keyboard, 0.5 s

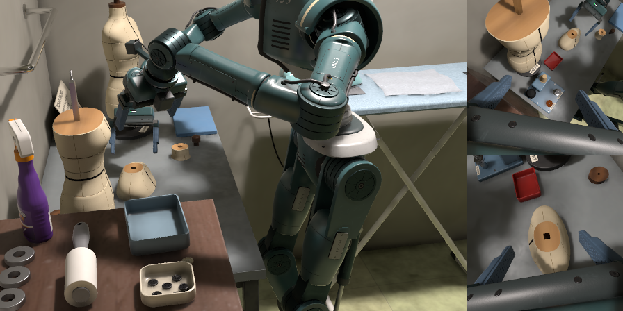R -305 764 1684, 0 80 -60, -100 0 0, 110. L -195 495 1258, -33 82 47, 82 0 57, 110. Base. Camera 872, -1 42 91, 100 3 0

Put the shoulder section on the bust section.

R> a1 f45 s15 i1
